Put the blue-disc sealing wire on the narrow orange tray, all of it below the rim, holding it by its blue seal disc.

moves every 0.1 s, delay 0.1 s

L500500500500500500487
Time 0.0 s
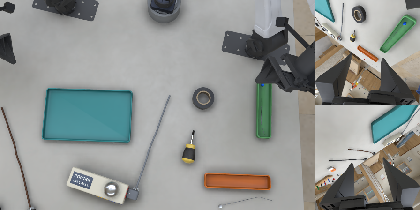C578 R398719318527566430588454490075 L566708304457577453589545493075

L502503501505500499500
L505508502513501498474
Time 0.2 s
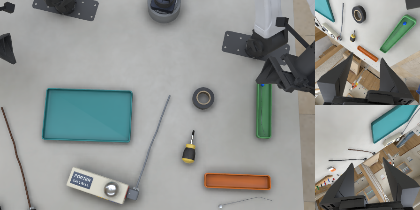C578 R398719318527566430588454490075 L566708304457577453589545493062

L508515504522503495500
L510519505528505492482
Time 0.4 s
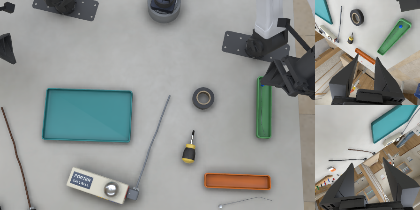C578 R398719318527566430588454490075 L567710305458582462589545497045

L511524506532506489500
L511526506532508486492
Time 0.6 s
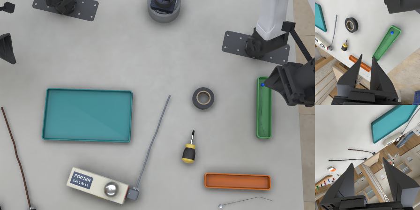C578 R398719318527566430588454490075 L569714306461590480592540501027

L511527504530509483500
L510528501527511481500
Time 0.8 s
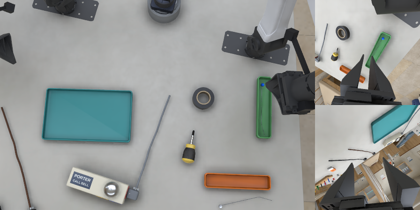C578 R398719318527566430588454490075 L571721307471596506596529503019

L509527501524511481500
L507525503521511482500
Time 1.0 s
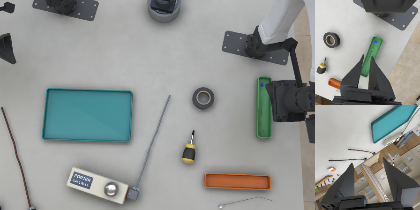C578 R398719318527566430588454490075 L573725308481596521598519501019

L506521504517509485500
L504517503513508488500
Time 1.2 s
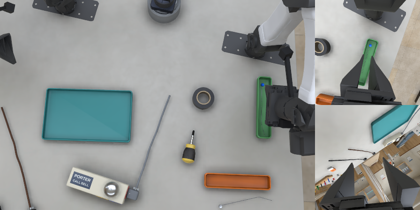C578 R398719318527566430588454490075 L574729309493594535600509496019

L502512502508505492500
hold
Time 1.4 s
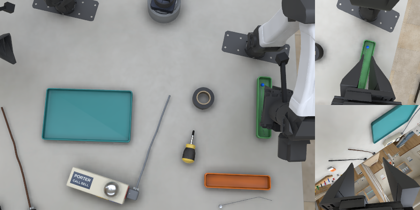C578 R398719318527566430588454490075 L575732309502591542600502491019

L501504501
hold
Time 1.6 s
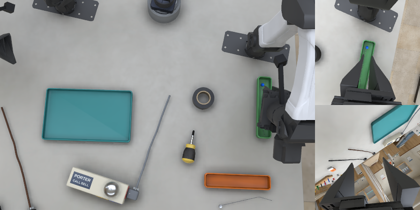C578 R398719318527566430588454490075 L575732309503590543600502491019

hold
L500506507501501499500
L501512516500503499500
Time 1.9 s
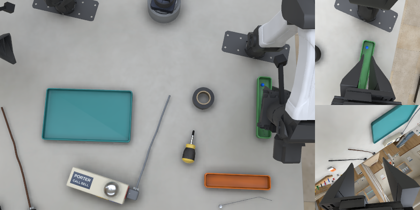C578 R398719318527566430588454490075 L575733309503590543600502490019

L501517520500503500500
L501519516
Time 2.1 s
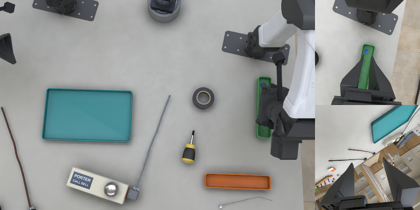C578 R398719318527566430588454490075 L575735313503590544599502489019

L501520509500502500500
L501521505
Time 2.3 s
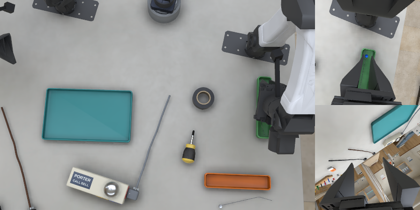C578 R398719318527566430588454490075 L575739316503590544599502489019

L501518503
L501514503
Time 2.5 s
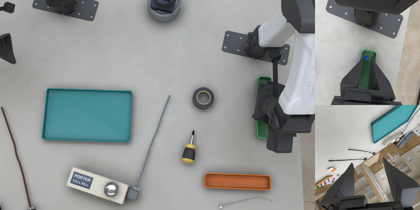C578 R398719318527566430588454490075 L575743316503590544599502489019

L501510503
hold
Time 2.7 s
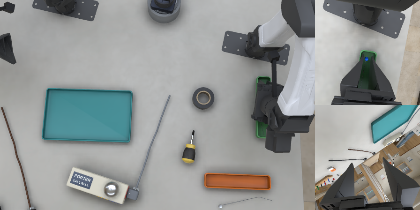C578 R398719318527566430588454490075 L575744317503590544599502488019

L500504501
L500504501500501500497
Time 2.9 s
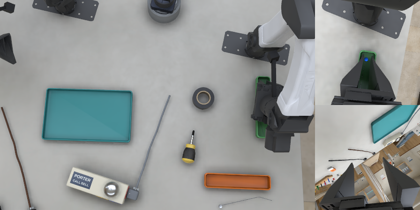C578 R398719318527566430588454490075 L575744317503590544599502488019

hold
L501504500500501500497
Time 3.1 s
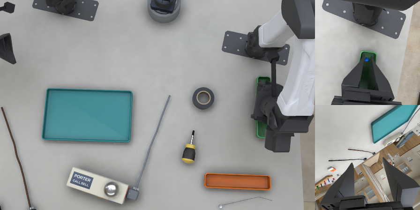C578 R398719318527566430588454490075 L575744317503590544599502489016

hold
L500504500500502499497
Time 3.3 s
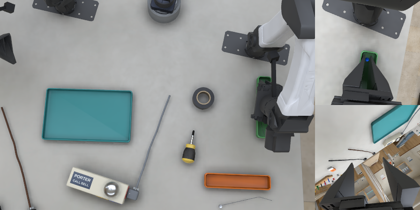C578 R398719318527566430588454490075 L575744317503590544599502489013

hold
L501504500500501500497
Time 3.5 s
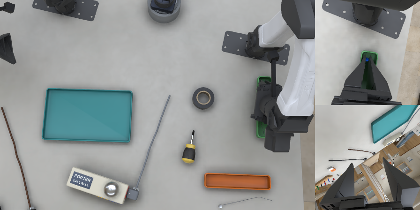C578 R398719318527566430588454490075 L575744317504590544599502488010

hold
hold
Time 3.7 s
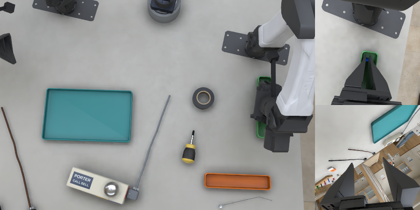C578 R398719318527566430588454490075 L575744317504590544599502488009

hold
L499494500498500500500
L499484499497500501500
L499473498495500502500
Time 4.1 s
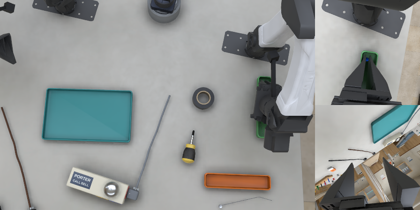C578 R398719318527566430588454490075 L575743317504590544599502488009

L499468495493501502500
L499470490493507501500
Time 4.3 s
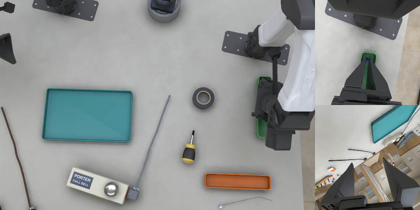C578 R398719318527566430588454490075 L575738317503591541599502488009

L499475484494514500500
L498482475496522500500
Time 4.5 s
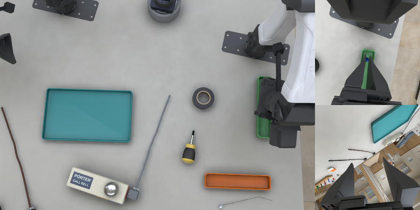C578 R398719318527566430588454490075 L574733315505593537599502483009

L496486467498528501500
L495490458499531501500
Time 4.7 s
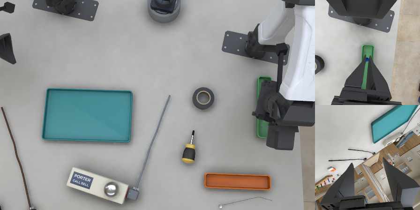C578 R398719318527566430588454490075 L574730310509594533595502469009

L494493450499532501500
L493495444500533500500
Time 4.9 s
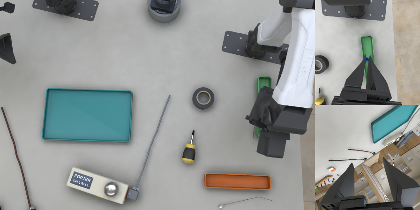C578 R398719318527566430588454490075 L573729302515594530587502451009

L493496440500533500500
L492498438501533499500
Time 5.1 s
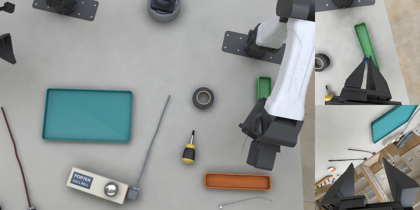C578 R398719318527566430588454490075 L572728291520595526575502434009

L491500438502533499500
L490503439502533498500
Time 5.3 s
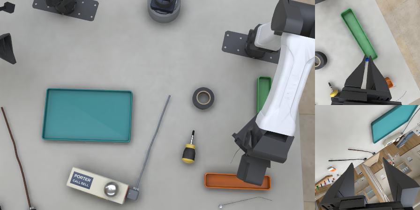C578 R398719318527566430588454490075 L570728280525595521560502420009

L490505440502533497500
L491506442501532496500
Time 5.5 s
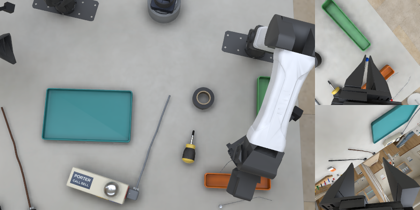C578 R398719318527566430588454490075 L569729268529594516542502409009

L491508445501532495500
L492509455500529495500
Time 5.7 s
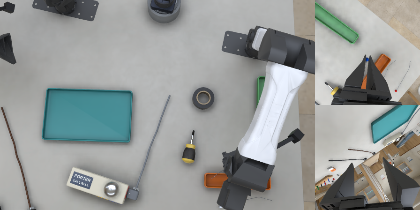C578 R398719318527566430588454490075 L567729258534594510522502403009

L494509466500525495500
L496510477501519496500
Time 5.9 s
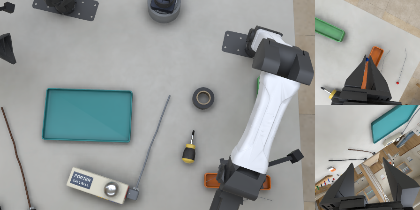C578 R398719318527566430588454490075 L566731250538592503505502400009

L498511485502513496500
L500510493502508497500
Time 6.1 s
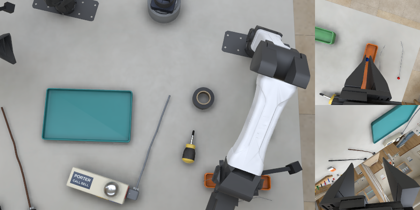C578 R398719318527566430588454490075 L566732247539592500496502400009

hold
L500505499
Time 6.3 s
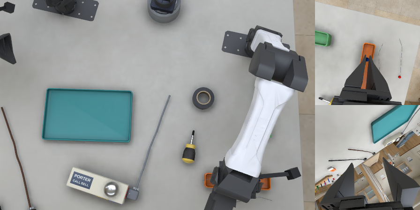C578 R398719318527566430588454490075 L566733245541591499491503400009

hold
hold
L508506499500502500500
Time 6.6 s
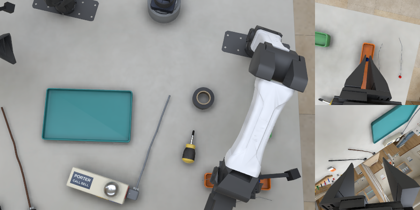C578 R398719318527566430588454490075 L566733245541591499490503401009

L515509499500502501500
L516515500501502501500
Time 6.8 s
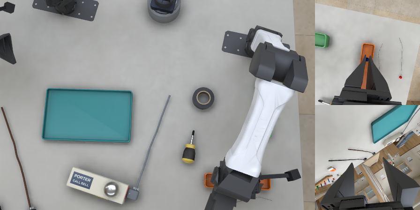C578 R398719318527566430588454490075 L568736245541591499488504401009

L513517500501501501500
L508518499
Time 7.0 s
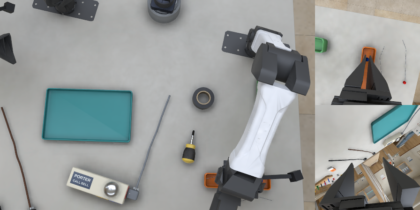C578 R398719318527566430588454490075 L570738245540591500488505401009

L504520500
L503520501501500501500
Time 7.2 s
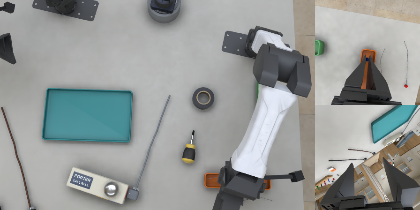C578 R398719318527566430588454490075 L571742245540592498488503401009

L503518502
L502515502
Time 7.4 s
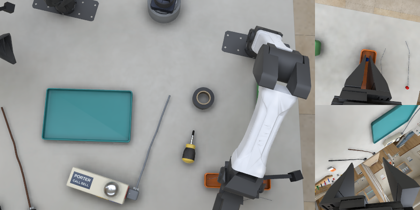C578 R398719318527566430588454490075 L571744245539592498488503401009

hold
L501509502
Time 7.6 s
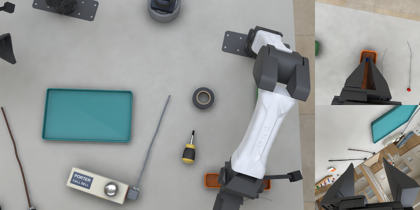C578 R398719318527566430588454490075 L571745245540592498488503401009

hold
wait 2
L501507502502501500507
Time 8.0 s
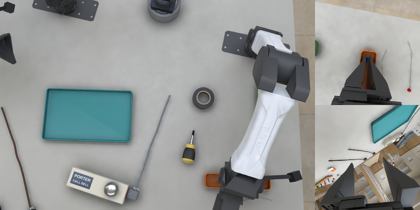C578 R398719318527566430588454490075 L571745245540592498488503401009

hold
hold
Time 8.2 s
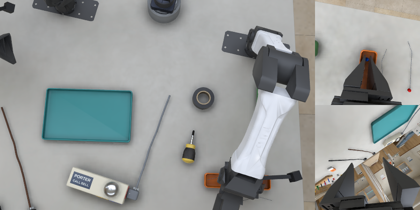C578 R398719318527566430588454490075 L571745245540592498487503401016

L501507502502500500500
L500499501501500500500
L500486499499500501500
L500472497
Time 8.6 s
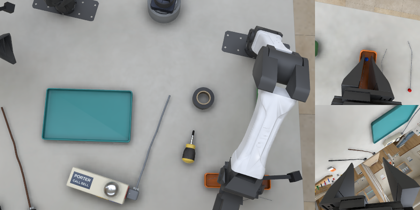C578 R398719318527566430588454490075 L571745245540592499487504401016

L499461495
L500459495491503504540
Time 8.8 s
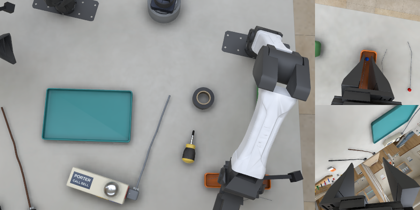C578 R398719318527566430588454490075 L571741245540592500488505401016

L500464498481507508540
L499469502472511511540
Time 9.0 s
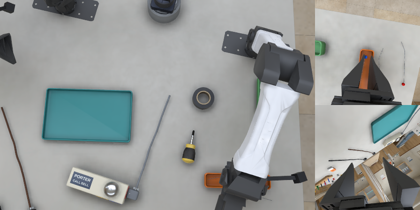C578 R398719318527566430588454490075 L571734244538592493485499401027

L498472506467514513537
L499475510464516513500
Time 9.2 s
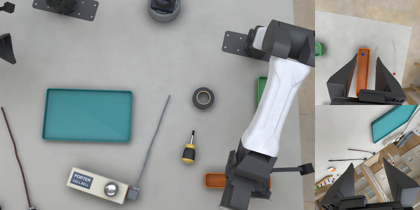C578 R398719318527566430588454490075 L570728244530591472479478405067

L499477515464517513500
L499481518466516512500
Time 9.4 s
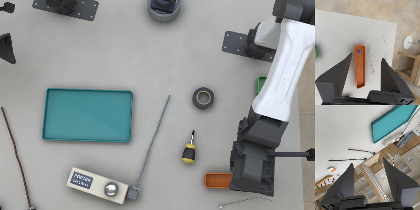C578 R398719318527566430588454490075 L570723246518583448472454416075

L499484519471514511500
L500490515480510507500
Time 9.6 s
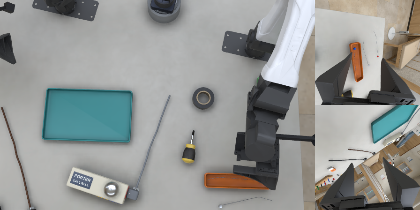C578 R398719318527566430588454490075 L570720248509574434469439427075

L500495509489505504500
L500499504496502501500
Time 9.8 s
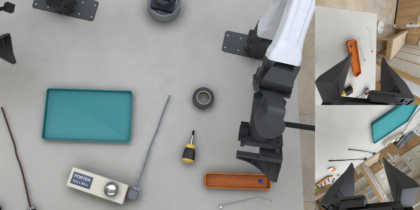C578 R398718318527566430588454490075 L570718252499562422468426441075

hold
L501500501
